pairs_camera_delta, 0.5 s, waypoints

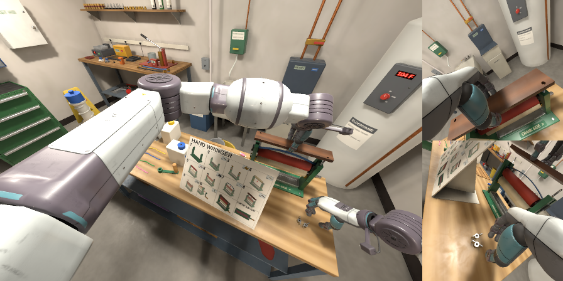R 457 336 607, 0 72 69, -36 -64 68, 31, tips 21 32 153, 34 84 155, 9 84 154. L 363 11 627, -1 72 70, -42 63 -65, 50, tips 21 -22 153, 34 -92 155, 9 -92 155. Base. Camera 728, 0 -72 -69

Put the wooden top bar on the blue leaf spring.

R: grip=-1 thumb thumb_x=+0 thumb_y=+0 thumb_z=+0 index index_x=+0 index_y=+0 index_z=+0 middle middle_x=+0 middle_y=+0 middle_z=+0 | L: position x=+1 y=+3 z=+7 grip=-15 thumb thumb_x=+2 thumb_y=-30 thumb_z=-7 index index_x=-1 index_y=+15 index_z=-3 middle middle_x=-1 middle_y=+14 middle_z=-4 | base forward=+0 left=+0 turn_left=+0.0
